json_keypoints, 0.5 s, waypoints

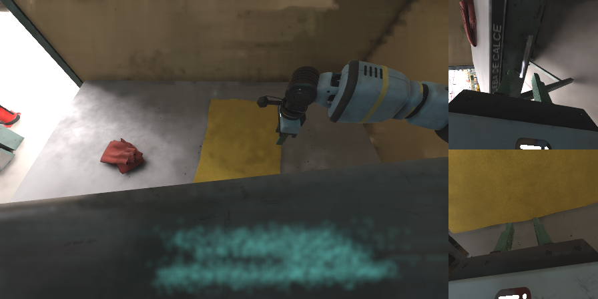R 442 -234 889, 1 -2 -100, 97 -23 1, 40. L 172 432 758, 82 -11 -56, -56 9 -83, 37. Base. Camera 130 -7 1381, 49 -6 -87, -11 -99 0
{"right": {"points": [441.5, -232.1, 1009.0, 413.0, -227.1, 888.7, 471.7, -240.7, 889.3]}, "left": {"points": [74.1, 444.6, 825.9, 156.6, 434.5, 734.8, 188.3, 429.5, 782.0]}, "base": [0.0, 0.0, 0.000]}

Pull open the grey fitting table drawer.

{"right": {"points": [441.8, -231.9, 1009.0, 413.1, -227.1, 888.7, 471.8, -240.8, 889.3]}, "left": {"points": [124.5, 424.4, 788.1, 206.8, 414.2, 696.8, 238.6, 409.3, 743.9]}, "base": [0.0, 0.2, 0.000]}
